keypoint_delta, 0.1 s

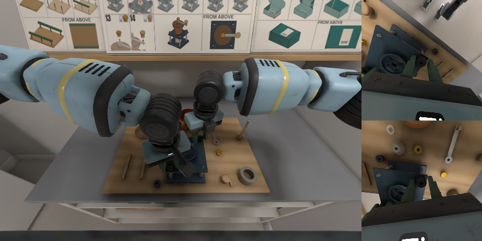R 71 380 282, 0 100 0, 93 0 37, 32. L -35 380 178, 0 100 0, -93 0 -37, 31. Base. Head 0 46. Camera 1351, 0 72 70, 100 0 0

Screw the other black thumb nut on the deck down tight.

R501499500513500480483500520 L501499500514500480485500520 B500500500 E500499
